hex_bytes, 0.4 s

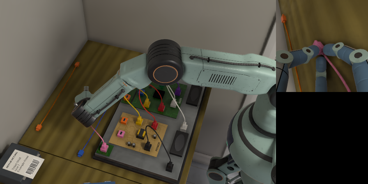R -205 1072 877, -13 62 77, 1 78 -63, 11, tips 0 -14 146, 13 3 145, -12 5 146. Base. Camera 1907, 0 76 65, 100 0 0

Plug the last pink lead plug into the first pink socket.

805818813800800800FFF8008248027D57E47F98427DD800800800800
